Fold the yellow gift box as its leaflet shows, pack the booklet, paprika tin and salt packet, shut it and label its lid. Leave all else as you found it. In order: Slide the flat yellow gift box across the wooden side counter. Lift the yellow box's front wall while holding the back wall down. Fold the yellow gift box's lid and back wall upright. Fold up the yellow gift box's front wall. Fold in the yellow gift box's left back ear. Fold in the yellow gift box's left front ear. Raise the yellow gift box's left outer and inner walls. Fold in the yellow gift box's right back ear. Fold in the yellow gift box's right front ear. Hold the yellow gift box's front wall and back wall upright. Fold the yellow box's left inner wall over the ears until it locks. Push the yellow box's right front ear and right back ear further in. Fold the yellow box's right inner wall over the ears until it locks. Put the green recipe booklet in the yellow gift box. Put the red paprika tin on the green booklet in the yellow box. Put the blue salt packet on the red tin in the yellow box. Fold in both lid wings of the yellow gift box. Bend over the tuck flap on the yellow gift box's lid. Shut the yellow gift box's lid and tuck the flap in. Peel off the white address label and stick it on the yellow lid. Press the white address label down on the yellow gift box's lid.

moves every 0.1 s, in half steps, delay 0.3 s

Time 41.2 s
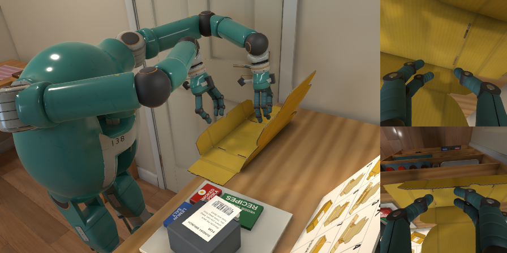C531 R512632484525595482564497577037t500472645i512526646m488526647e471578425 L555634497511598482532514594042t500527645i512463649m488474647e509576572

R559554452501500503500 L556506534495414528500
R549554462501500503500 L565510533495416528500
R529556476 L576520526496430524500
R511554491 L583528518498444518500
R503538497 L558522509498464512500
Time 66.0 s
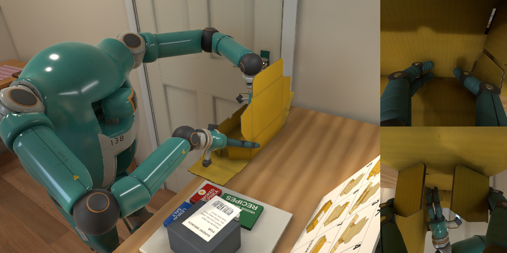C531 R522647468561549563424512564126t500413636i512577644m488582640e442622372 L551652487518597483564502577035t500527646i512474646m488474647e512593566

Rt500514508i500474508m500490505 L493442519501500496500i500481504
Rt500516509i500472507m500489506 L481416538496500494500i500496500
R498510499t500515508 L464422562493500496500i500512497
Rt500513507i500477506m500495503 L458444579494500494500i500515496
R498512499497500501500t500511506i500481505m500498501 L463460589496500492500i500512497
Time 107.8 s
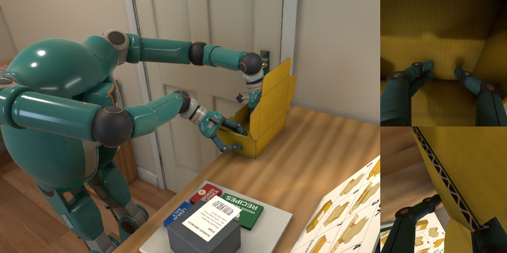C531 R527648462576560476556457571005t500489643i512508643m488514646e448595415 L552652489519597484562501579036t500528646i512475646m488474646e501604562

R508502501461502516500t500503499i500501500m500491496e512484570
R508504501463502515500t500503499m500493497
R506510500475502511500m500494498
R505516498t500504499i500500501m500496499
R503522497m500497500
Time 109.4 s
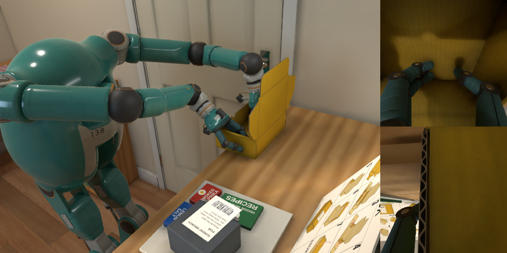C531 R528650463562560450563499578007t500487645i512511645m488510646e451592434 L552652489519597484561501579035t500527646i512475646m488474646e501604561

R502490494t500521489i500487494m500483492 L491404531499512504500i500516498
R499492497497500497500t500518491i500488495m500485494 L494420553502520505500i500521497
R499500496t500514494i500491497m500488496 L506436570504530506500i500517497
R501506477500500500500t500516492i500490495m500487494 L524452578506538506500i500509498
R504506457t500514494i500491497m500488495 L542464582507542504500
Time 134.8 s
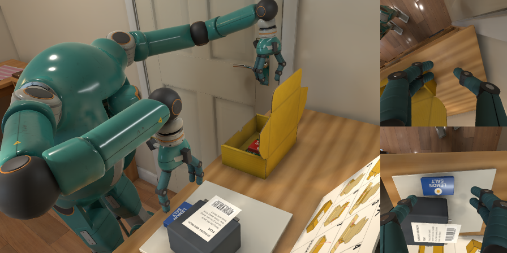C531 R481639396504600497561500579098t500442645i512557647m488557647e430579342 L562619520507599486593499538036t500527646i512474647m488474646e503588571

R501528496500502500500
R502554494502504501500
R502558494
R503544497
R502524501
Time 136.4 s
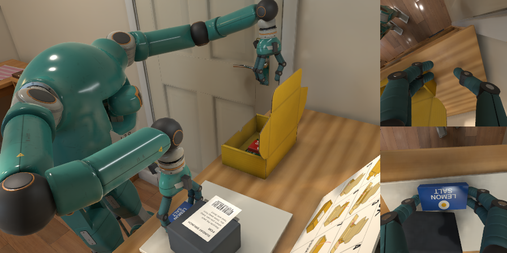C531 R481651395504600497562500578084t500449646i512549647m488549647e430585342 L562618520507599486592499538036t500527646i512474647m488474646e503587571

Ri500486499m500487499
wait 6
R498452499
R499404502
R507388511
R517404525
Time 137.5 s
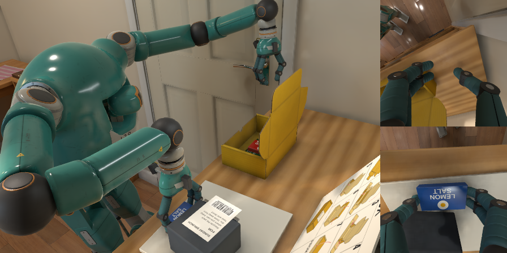C531 R481650395503600497562500578080t500450646i512546647m488546647e429583342 L562619520507599486592499538036t500527646i512474647m488474646e503588571

R543442548
R566480571e599506551
R578500582498500499500e605510564
R577504584
R575506583
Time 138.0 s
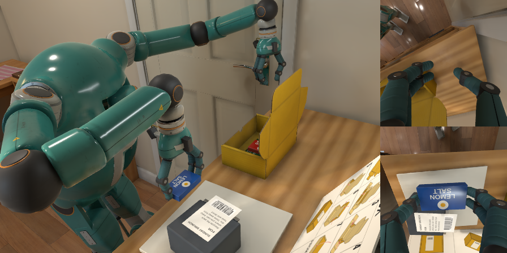C531 R488627403504600498562499578080t500450646i512546647m488546647e443577349 L562618520507599486592499538036t500527646i512474647m488474646e503587571

R576506581
R578504582
R579504584
R578506582499498497500
R578504582
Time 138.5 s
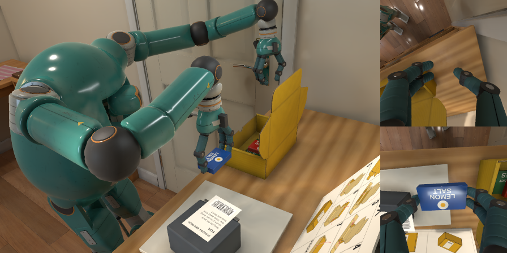C531 R509628425504600497562500578080t500450646i512546647m488546647e467580370 L562618520507599486592499538036t500527646i512474647m488474646e503587571

R578504582
R578506582e536490610
R576512579
R570518573
R547546548
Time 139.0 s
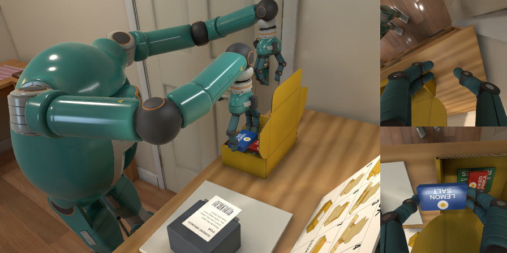C531 R531630448503600496562501579080t500450646i512546647m488546647e481580399 L562618520507599486592499538036t500527646i512474647m488474646e503587571

R523574520
R509570503
R504544499t500514500i500489500m500490500
R501520498t500505500i500496500m500496500
R500508500t500499500i500501500m500501500
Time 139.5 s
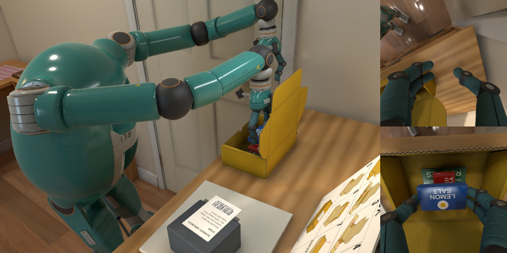C531 R544642462503600497562501579080t500450646i512546647m488546647e483586418 L562619520507599486592499538036t500527646i512474647m488474646e503588571

Rt500498500i500502500m500502500
R500500500t500497500i500503500m500503500
Rt500496500i500504500m500504500
Rt500494500i500508500m500508500
Rt500496500
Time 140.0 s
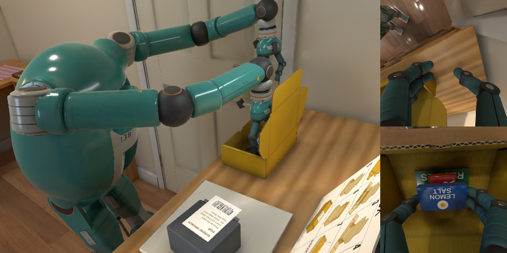C531 R544646462504600497562500579084t500447646i512548647m488548647e483587418 L562618520507599486592499538036t500527646i512474647m488474646e503587571

Rt500498500
hold
Rt500501500
hold
hold
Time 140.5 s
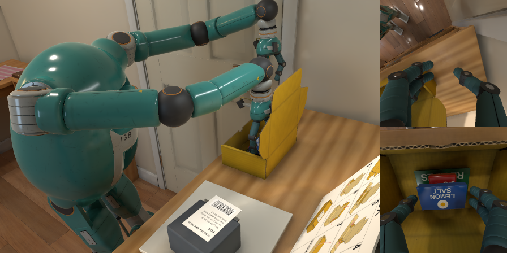C531 R544646462504600497562500579096t500443646i512556647m488556647e483587418 L562619520507599486593499538036t500527646i512474647m488474646e503587571

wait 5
R500476500 Lt500499500i500501500m500501500
R499448497500498500500t500504500i500496500m500496500
R494422492499492497500t500512500i500488500m500488500
R485410482496484494500e497444465
R471412462491470490500i500488500m500488500
R458424445487454489500t500504500i500488500m500488500 L502496494501502498500
R453434435485446488500t500503500i500488500m500488500 L511482468496512492500
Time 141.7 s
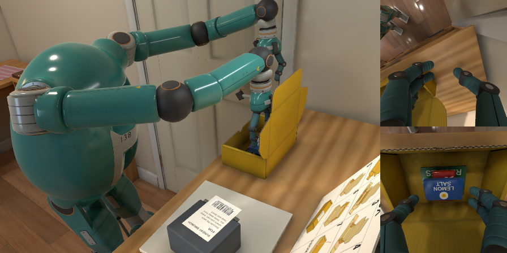C531 R543633460506600496558500581083t500450646i512550647m488550647e483579413 L562618520507599486592499538034t500526646i512474647m488475646e503587571

R451436432481444487500t500505500i500488500m500488500 L520462441493524485500
R449436432479444488500t500507500i500488500m500488500 L524452430494530481500
R454438431476444490500t500511500i500495500m500495500 L525452428495530479500
R473444431475442493500t500512500i500495500m500495500 L525454428495530479500
R498454432473438499500t500512500i500496500m500496500 L527458427496530480500
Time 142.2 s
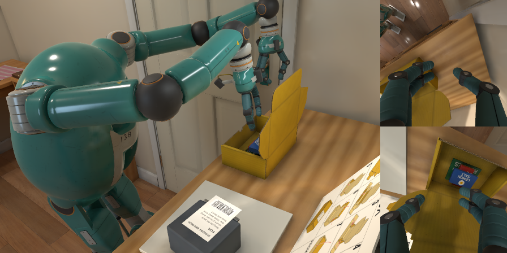C531 R532613444522597488517508598058t500458646i512533647m488533647e476568389 L565613511512598482596493527034t500526646i512475647m488475646e505585565

R533474435473436505500t500502499i500495499m500495499 L532464426498534480500
R557490444476438509500t500503500i500498500m500498500e492490491 L537472424502538482500
R545498467485462507500t500505499i500497499m500497499 L542484426508542482500
Rt500511498i500494499m500494499 L543492430510544484500
R500500500498498499500t500502500i500499500m500499500 L525498458508528490500
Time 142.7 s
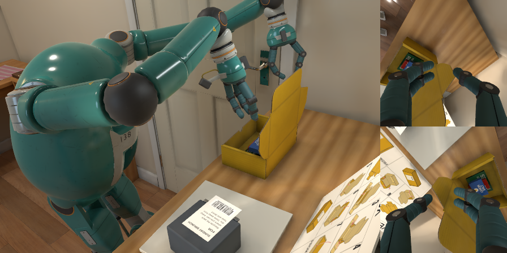C531 R531601426533593482461530587038t500470646i512525646m488525646e469562378 L573601490523593473597475497034t500526646i512475647m488475646e510580550

Ri500502501m500502501 L507500486
R499500502
L501500503
R502504501502498501500i500501500m500501500 L500504500500502500500
R506526502503490510500 L498526495509510505500
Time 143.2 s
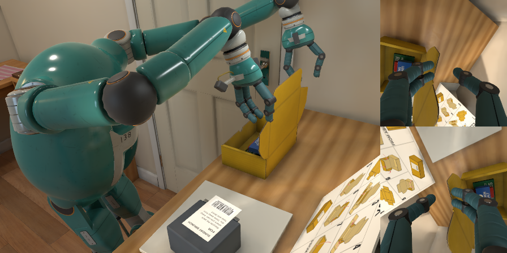C531 R535601423533593482451533581032t500475645i512524646m488524646e469561378 L579600478526593473590467472034t500526646i512475647m488475646e512576538

R509550505502482518500 L494548492516518508500
R509556505501486515500 L494554492513514505500
R505548504 L497550497
R502544505 L497544497
R501542504 L496542499
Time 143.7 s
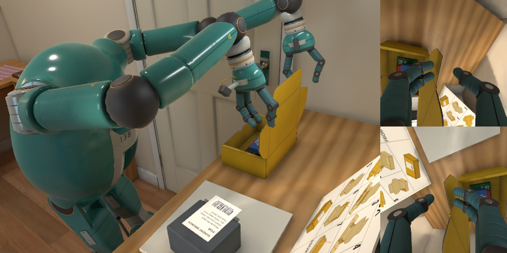C531 R536608424527595486442528576034t500474645i512525647m488525647e471566379 L579607477521595478588472462034t500526646i512475647m488475646e512579534

R501526503 L497526497
R500510500 L500510500
hold
Rt500504500i500496500m500495500 Lt500495500i500505500m500504500
Rt500505500i500495500 Li500506500
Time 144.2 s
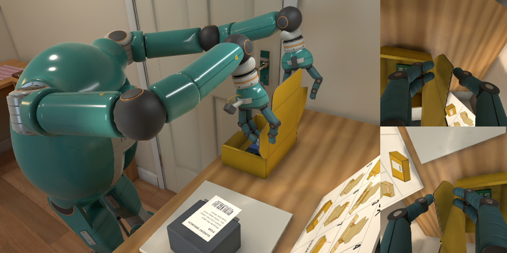C531 R537618425526596486441527576034t500474645i512525647m488525647e472571379 L578617476520595478588472461034t500526646i512475647m488475646e512584536

Rt500505500i500495500m500495500 Lt500495500m500505500
Rt500505500i500495500m500495500 Lt500495500i500506500m500505500
Rt500505500i500495500m500495500 Lt500495500i500506500m500504500
Rt500505500i500495500m500495500 Lt500495500i500506500m500505500
Rt500505500i500495500m500495500 Lt500495500i500506500m500505500
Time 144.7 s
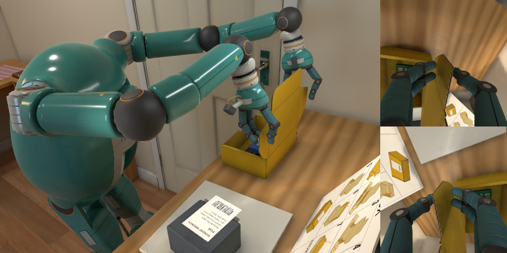C531 R537618425526596486441527576025t500479645i512521647m488520647e472571379 L578617477520595478588472461024t500521646i512480647m488479646e512584536

Rt500505500i500495500m500495500 Lt500495500i500506500
Rt500505500i500495500m500495500 Lt500495500i500506500m500505500
Rt500505500i500495500m500494500 Lt500495500i500506500m500505500
Rt500505500i500495500m500494500 Lt500495500i500506500m500505500
Rt500505500i500495500m500499500 Lt500495500i500505500m500501500
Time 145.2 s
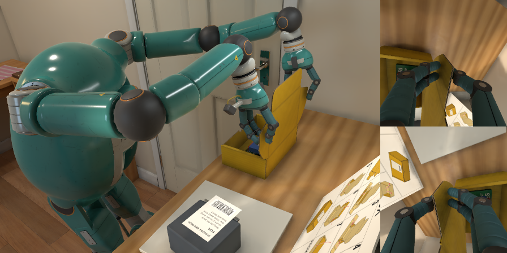C531 R537618425526596486441527576011t500486645i512514647m488514647e472571379 L578617477520595478588472461010t500514646i512488647m488485647e512584536

Rt500499500i500494500 Lt500496498i500504498m500504498
Rt500504498i500497499m500494498 Lt500488494i500509495m500510496
Rt500513493i500492495m500486494 Lt500480488i500515491m500517492
Rt500521488i500487492m500480491 Lt500478487i500517491m500518492
Rt500523487i500485492m500480490 Lm500518492
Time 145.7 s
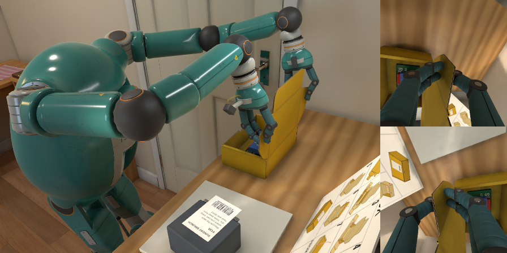C531 R537618425526596486441527576003t500489646i512507647m488512648e472571379 L578617477520595478588472461002t500510646i512493647m488488647e512584536

Rt500521488i500486493m500481491
hold
R499498502500504500500t500520489 L498500499502496501500
R499498502499506502500 L496500499502494501500
R499500504497508501500 L496500499503492499500
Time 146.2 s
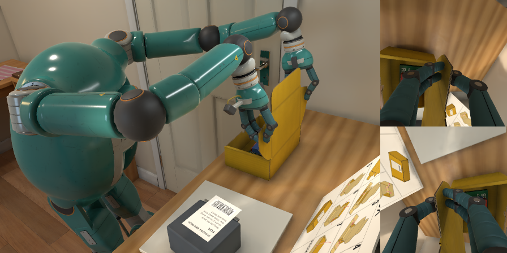C531 R537618425526596486441527576000t500492644i512506645m488509647e472571379 L578617477520595478588472461000t500508644i512495646m488490646e512584536

R500500506497510501500 L496500501503492499500
R500498506500508500500 L494500500500492500500
R500500506500508500500 L494500498500492500500
R499500508497508501500 L495500496501492498500
R499500508497508501500 L493500496501492498500
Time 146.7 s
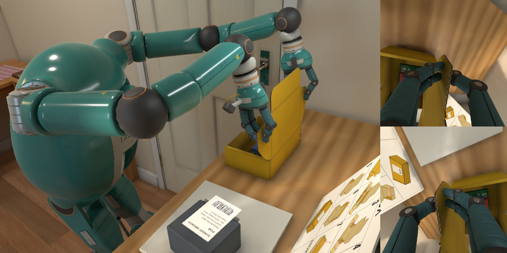C531 R537618425523596484445527579000t500492644i512506645m488509646e473570381 L577617477522596482590473466000t500508644i512495646m488491646e512584536

hold
L496500494500498500500
L498498495
hold
R500498506502504501500 L495500496499498502500
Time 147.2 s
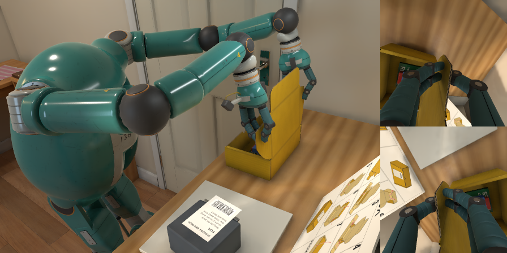C531 R536618426521596481450527582000t500492644i512505645m488508646e474570383 L577617477523596484592473471000t500508644i512495646m488491646e512584537

R498500512504522506500 L489500496504480506500
R495500520509540510500 L482500496507462511500
R497500522512548508500e513498530 L480500495506452513500
R497500520511550506500e511496525 L479498493502450511500
R500498519512550502500 L480498491501450511500m500514493
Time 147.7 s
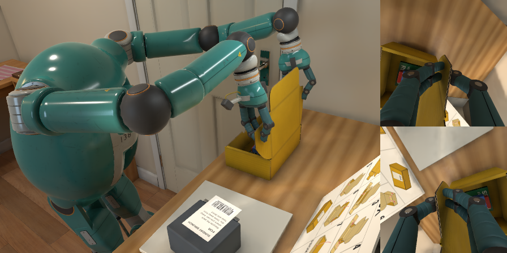C531 R535618427516597481459524588000t500492644i512505645m488508646e475571386 L575617478522597489595476481000t500508644i512495646m488491646e512583534

R500498519513552500500 L482498490499450510500
R502498520513552500500m500485493 L485496488497448509500e499488478
R502500518513550500500 L485498488496448511500
R504500518511550498500 L484498490494450511500
R505500516512552496500 L485498488495450509500
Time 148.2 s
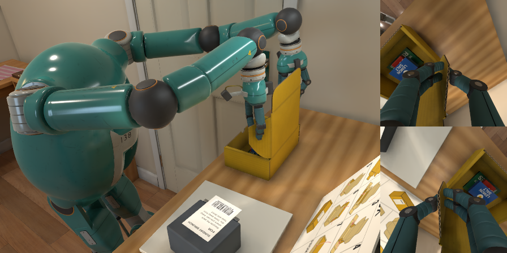C531 R534618431505599487504512599000t500492644i512506645m488506646e477571390 L571617478514599498595487527000t500508644i512494646m488492645e512581529

R507500517510552495500 L487498487496448507500
R507500515508552496500 L488498485494448504500
R507500515506552496500 L487498487495448502500
R507502517504548495500e502494511 L489500488496452501500
R496506518496528488500 L484504497491470490500
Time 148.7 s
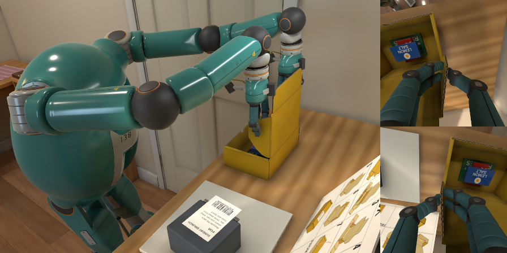C531 R536618435503600495551503586000t500492644i512506646m488506646e478573391 L568617476505600498572497570000t500508644i512494646m488492645e512581525

R483508519486510478500 L478508507484490480500
R478514522479502474500 L475514517479500474500
R478516522478500471500 L475516517476502471500
R476520521477498469500 L476520515476502471500
R476522519477496469500 L476522515476504471500
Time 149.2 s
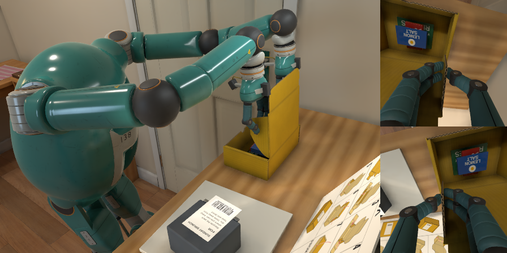C531 R535619439514598488573498569000t500492644i512506646m488506646e477571391 L564618475515598490550501587000t500507644i512494646m488492645e511590539

R477524517476492473500 L478524514479508469500
R478524516473490474500 L480524514481512468500
R483518511479490482500 L486518510487510476500t500480489i500518491m500513494
R494508506 L493508502495506490500
hold
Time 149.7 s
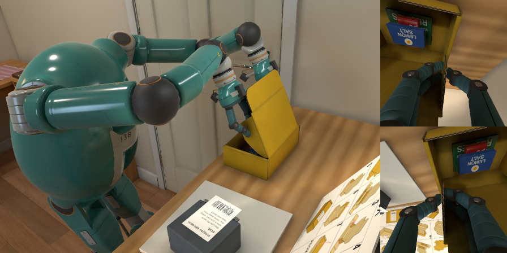C531 R529624443540586467569495572000t500492644i512506646m488506646e478571394 L559623480541586469553504584000t500507644i512494646m488492645e504605563

L501502496
R501502503 Lt500481489i500517491m500512494
Lt500490496i500508497m500506498
Lt500501500i500500501m500499500
Lt500502500i500498500m500498500
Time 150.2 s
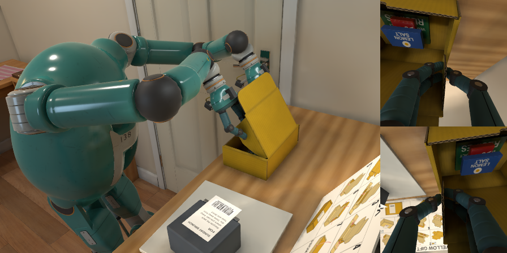C531 R528626444545581463567496574000t500492644i512506646m488506646e479571395 L557625481547581464556504583000t500508644i512494646m488493645e502606566

Lt500502500i500497500m500497500
Lt500503499i500496499m500496500
Lt500508500i500489500m500491501
Lt500512500i500488500m500490501
Lt500512500
Lt500506500m500495500
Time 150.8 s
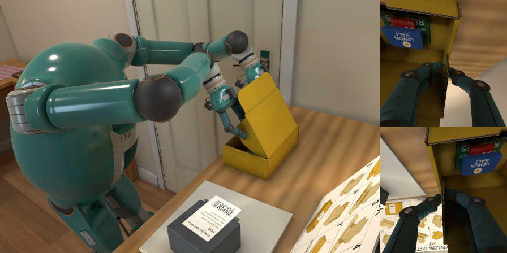C531 R528626444545581463567496574000t500492644i512506646m488506646e479571395 L557625481547581464557504582008t500514645i512489646m488488646e502606565

Lt500501500
Lt500498500
Lm500499500
L493484508490502499500
L484462522474504495500
L478448533463506491500
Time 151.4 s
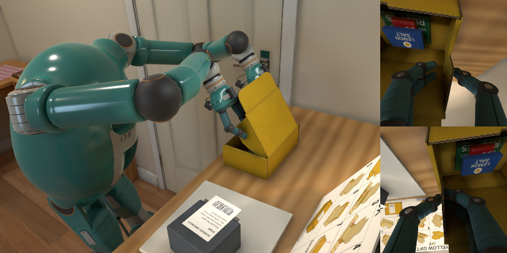C531 R528626444545581463567496574000t500492644i512506646m488506646e479571395 L557625481546581464557504582026t500523645i512480646m488480646e502606565

L476446532460504493500
L498462542468504502500
L534484560480504514500
L537484559499514508500
L510464537523532489500
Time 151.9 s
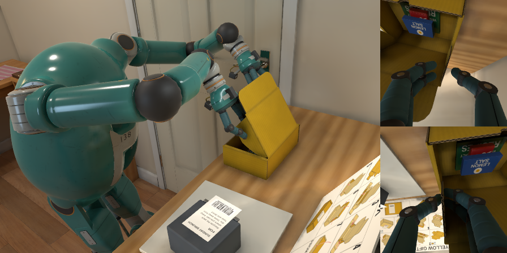C531 R528626444546581463567496574000t500492644i512506645m488507646e479571395 L553613489547565441560525576026t500522645i512479646m488479646e492609581

L483448511539544471500
L467442493547548463500
L458440481548552459500
L457442479548552459500
L458454469547552461500
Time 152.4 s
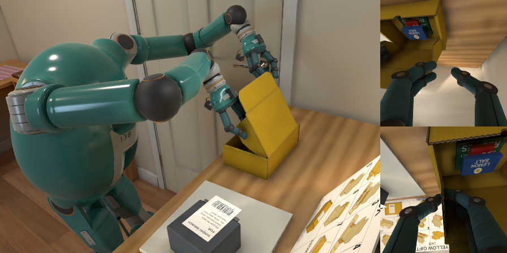C531 R528626444546581463567496574000t500492644i512506645m488507646e479571395 L554602497540572444582500557026t500522645i512479646m488479646e494598583

L461466455547554463500
L463478443545556462500
L463486436543558462500
L463488435542558464500
L464488433543556466500
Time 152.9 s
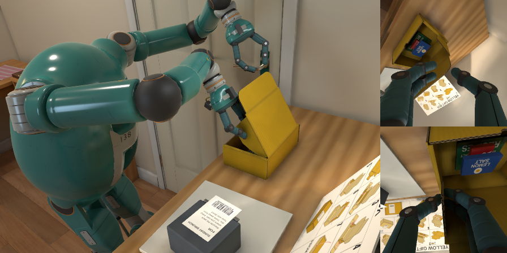C531 R528626444545581463567496574000t500492644i512506645m488507646e479571395 L542591486544578456587451500026t500522645i512479646m488479646e501585574

L473492450532542475500
L488498479515518488500
L499500497
hold
hold
